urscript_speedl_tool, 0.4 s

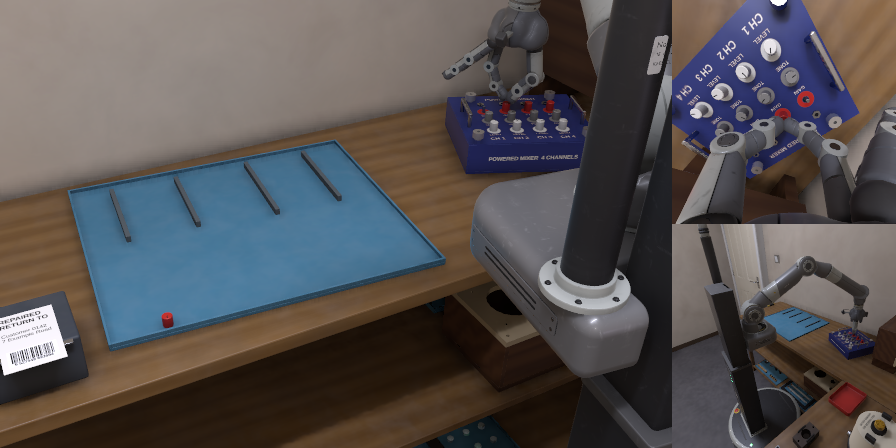R 352 635 1470, -4 100 2, -80 -4 59, 0, tips 0 -11 176, 30 124 157, 0 8 178, -30 124 157. Base. Camera 1549, 0 55 84, 100 0 0

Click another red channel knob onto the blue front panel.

speedl(in_tool([0.000, -0.001, 0.031, 0.00, 0.00, 0.00]), a=5)
rq_move(255)
set_thumb([0.000, 0.009, -0.002])
set_index([0.000, -0.029, 0.022])
set_middle([0.000, -0.012, -0.006])
set_ring([0.000, -0.027, 0.021])
set_base([0.000, 0.000, 0.000])
